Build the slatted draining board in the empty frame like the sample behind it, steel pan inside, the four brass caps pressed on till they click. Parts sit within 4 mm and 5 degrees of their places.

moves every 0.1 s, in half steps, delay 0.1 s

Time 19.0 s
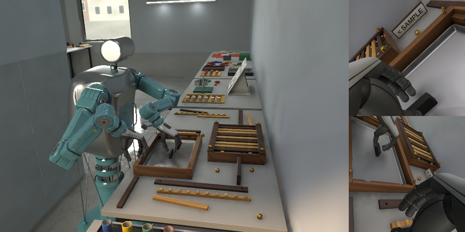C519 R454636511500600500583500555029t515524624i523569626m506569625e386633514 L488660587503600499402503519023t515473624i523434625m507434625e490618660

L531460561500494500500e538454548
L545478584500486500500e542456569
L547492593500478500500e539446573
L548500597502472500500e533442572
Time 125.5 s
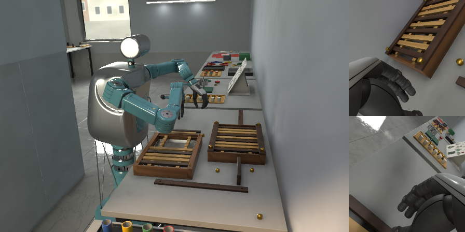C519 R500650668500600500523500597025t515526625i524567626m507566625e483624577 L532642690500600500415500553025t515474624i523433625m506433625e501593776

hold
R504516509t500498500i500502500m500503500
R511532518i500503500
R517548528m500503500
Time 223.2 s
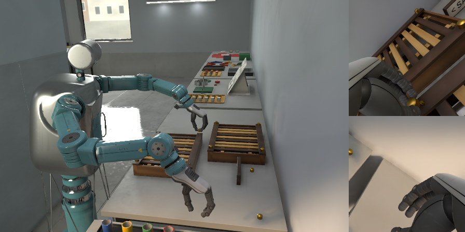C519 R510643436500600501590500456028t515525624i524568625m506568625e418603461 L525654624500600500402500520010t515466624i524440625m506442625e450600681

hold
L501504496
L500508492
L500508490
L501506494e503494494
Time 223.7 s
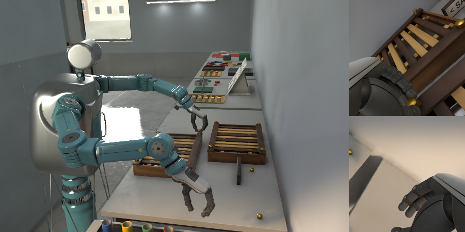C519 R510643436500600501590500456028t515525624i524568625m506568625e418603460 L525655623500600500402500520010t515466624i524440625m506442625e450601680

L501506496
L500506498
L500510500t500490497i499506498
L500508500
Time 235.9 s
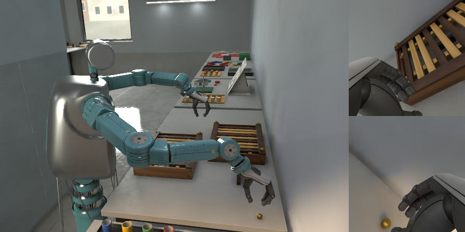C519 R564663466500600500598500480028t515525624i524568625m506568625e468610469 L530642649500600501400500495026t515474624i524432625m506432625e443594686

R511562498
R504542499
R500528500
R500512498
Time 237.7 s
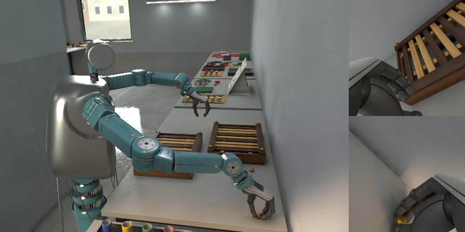C519 R566673466500600500598500480012t515531625i524557626m506557625e470614472 L530642649500600501400500495026t515474624i524432625m506432625e443594686

hold
R502498500t501511497i499495498
R502496500
R500488500
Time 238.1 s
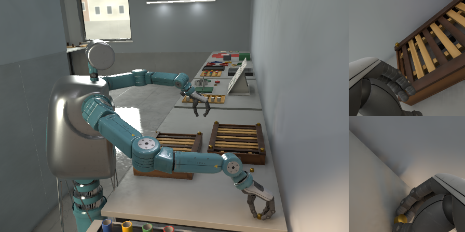C519 R566673466500600499598500480010t515532624i524557625m506558625e470614472 L530642649500600501400500495026t515474624i524432625m506432625e443594686

R500478500
R500472500
R500468500e498480491
R500474498
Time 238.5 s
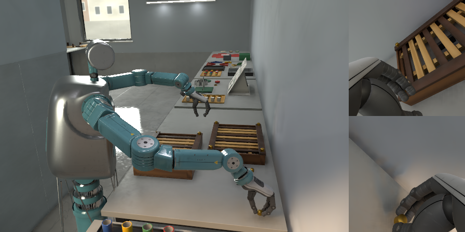C519 R566668466500600499598500480010t515532624i524557625m506558625e470612471 L530642649500600501400500495026t515474624i524432625m506432625e443594686

R500486500
hold
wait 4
R498500498
hold
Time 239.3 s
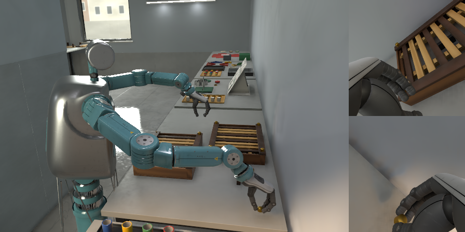C519 R566666466500600499598500480010t515532624i524557625m506558625e470611470 L530642649500600501400500495026t515474624i524432625m506432625e443594686

R500500500
hold
hold
R486496518
R468492539
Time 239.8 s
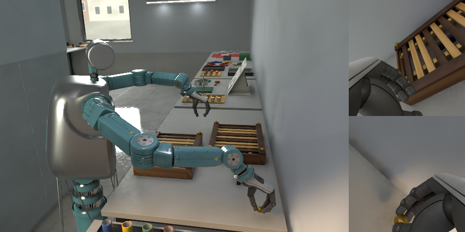C519 R565666467500600499598500480010t515532624i524557625m506558625e469610469 L530642649500600501400500495026t515474624i524432625m506432625e443594686

R450490558
R439488572
R433486581
R431484584
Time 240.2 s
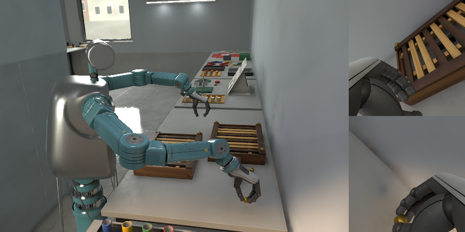C519 R551662484501600499598499480010t515532624i524557625m506558625e460606462 L530642649500600501400500495026t515474624i524432625m506432625e443594686

R428484586
R428486586
R430486586
R431484584
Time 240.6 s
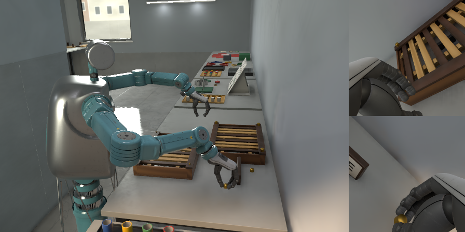C519 R535659502501600499598499480010t515532624i524557625m506558625e456603459 L530642649500600501400500495026t515474624i524432625m506432625e443594686

R431484584
R430484586
R430484586
R431486584
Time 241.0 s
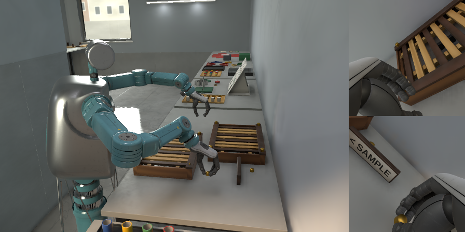C519 R520656520501600499598499480010t515532624i524557625m506558625e459605461 L530642649500600501400500495026t515474624i524432625m506432625e443594686

R433486581e537526528
R441488574
R454494558
R468502541
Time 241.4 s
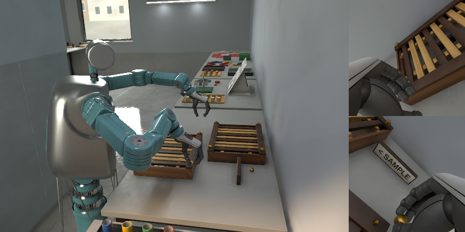C519 R508654535500600499598499480010t516532624i524557625m506558625e467612468 L530642649500600501400500495026t515474624i524432625m506432625e443594686

R484504521
R495502507502500500500
hold
hold
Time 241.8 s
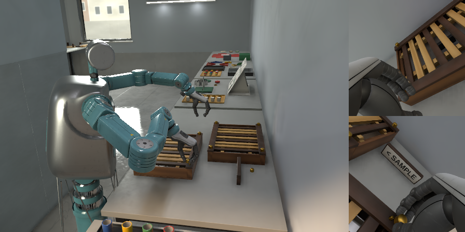C519 R507654536500600500598500480010t516532624i524557625m506558625e468614469 L530642649500600501400500495026t515474624i524432625m506432625e443594686

R505504505500498502500
R510506510
R508506510
R505506507
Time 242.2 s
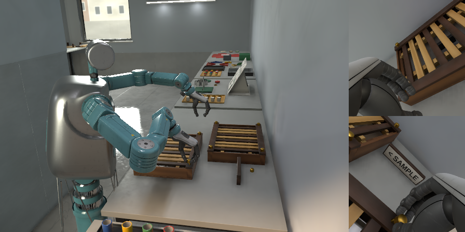C519 R508655538499600500598501481010t516532624i524557625m506558625e469615471 L530642649500600501400500495026t515474624i524432625m506432625e443594686

R502508502
R500508500
R500508500
R500508500
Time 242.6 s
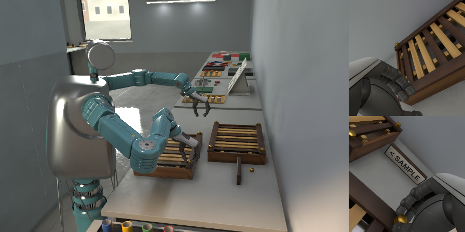C519 R509657538500600500598500481010t516533624i524557625m506558625e469616471 L530642649500600501400500495026t515474624i524432625m506432625e443594686

hold
hold
hold
Rt500505498i500498499m500497499
Rt500499500i500499500m500499500
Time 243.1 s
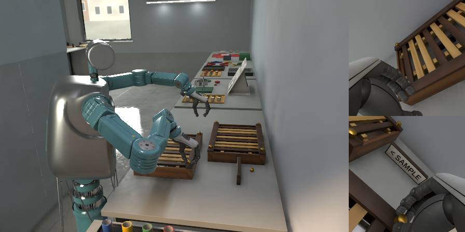C519 R509657538500600500598500481010t516533624i524558625m506558625e469616471 L530642649500600501400500495026t515474624i524432625m506432625e443594686

Ri500501500m500501500
Rt500499500i500502500m500502500
R500500500t500498500i500502500m500502500
Rt500497500i500503500m500503500
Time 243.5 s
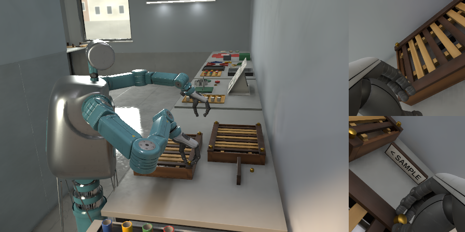C519 R509657538500600500598500481015t516531624i525560625m507560625e469616471 L530642649500600501400500495026t515474624i524432625m506432625e443594686

Rt500495500i499507500m500507500
Rt500497500
hold
hold
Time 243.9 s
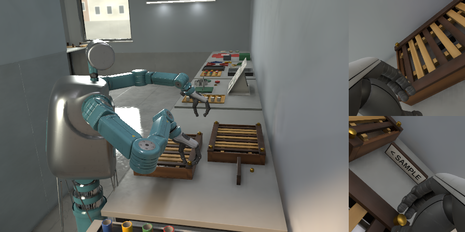C519 R509657538500600500598500481025t516527624i524567625m507567625e469616471 L530642649500600501400500495026t515474624i524432625m506432625e443594686

R500494500
R502484498500500498500
R511478498
R523478496
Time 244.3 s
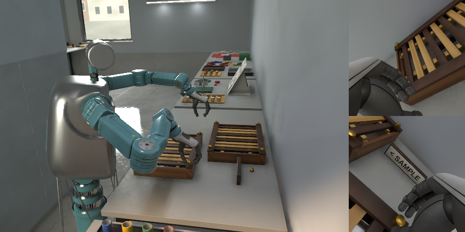C519 R509655538500600500598500481026t515527624i524567625m507567626e470615471 L530642649500600501400500495026t515474624i524432625m506432625e443594686

R527486495
R519496496
R511506498
R502512500
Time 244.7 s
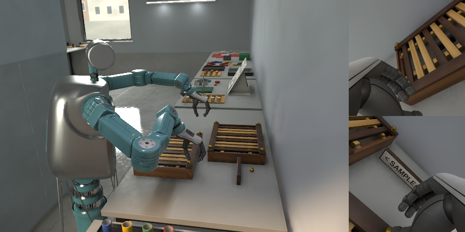C519 R514653537500600500598500481026t515527624i524567625m507567626e470614471 L530642649500600501400500495026t515474624i524432625m506432625e443594686

R498518502
R498524500
R500530498t500499501
R501534496
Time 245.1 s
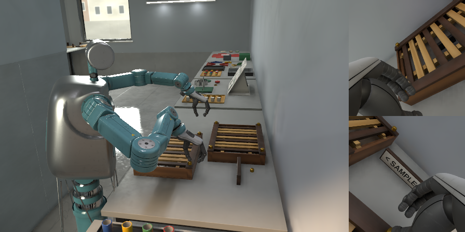C519 R514654538501600501598499481025t515527623i524567625m507567626e470615471 L530642649501600501400501495026t515474624i524432625m506432625e443594686

R501536494
R501538494
hold
hold
